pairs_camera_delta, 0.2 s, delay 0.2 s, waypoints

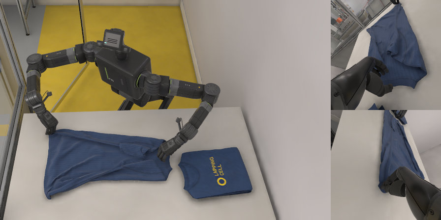R -643 115 2010, -21 70 68, 86 46 -21, 0, tips 13 51 123, 21 47 125, 2 47 125, -13 47 122, -28 48 109. L 4 244 1943, -7 65 76, 94 -21 26, 36, tips 15 -21 124, 21 -71 125, 4 -71 125, -12 -71 122, -28 -73 109. Base. Camera 2465, 8 -65 -76

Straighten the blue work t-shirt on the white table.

R: position x=+0 y=+1 z=+2 rotation rx=+0.1 ry=+0.1 rz=-0.1 grip=+1 thumb thumb_x=+6 thumb_y=+28 thumb_z=-16 index index_x=-3 index_y=-18 index_z=-10 middle middle_x=+3 middle_y=-9 middle_z=-5 ring ring_x=+0 ring_y=+1 ring_z=+0 little little_x=+0 little_y=+0 little_z=+0 | L: position x=-7 y=-12 z=-21 rotation rx=+0.0 ry=+0.6 rz=+0.5 grip=-3 thumb thumb_x=+0 thumb_y=-2 thumb_z=+0 index index_x=+0 index_y=+1 index_z=+0 middle middle_x=-1 middle_y=+1 middle_z=+0 ring ring_x=+0 ring_y=+0 ring_z=+0 little little_x=+0 little_y=+0 little_z=+0 | base forward=+0 left=+0 turn_left=+0.0
